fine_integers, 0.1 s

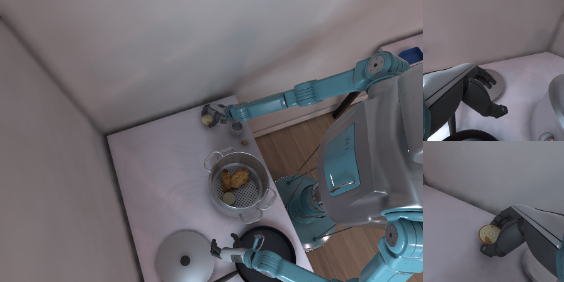R 585 -297 26, 46 30 -84, 54 -84 0, 49, tips 16 15 124, 21 79 125, 4 79 125. L 476 250 131, 27 -56 -78, -90 -43 0, 59, tips 15 -10 124, 21 -84 125, 4 -84 125. Base. Camera 513 338 1380, 3 -36 -93, -100 -8 0
58487,-29731,2566,-27483,-8144,-8249,4883,1557,1486,12412,2145,7889,12497,375,7850,12499,47552,25022,13054,22590,-14342,7871,5891,1489,-983,12435,2122,-8377,12517,377,-8370,12497,0,0,0

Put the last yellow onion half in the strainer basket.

58470,-29759,2549,-27491,-8140,-8239,3357,1557,2186,12412,2119,7369,12449,375,7581,12499,47566,25028,13063,22585,-14341,7882,5869,1484,-969,12435,2121,-8359,12517,381,-8317,12487,-5,-9,1
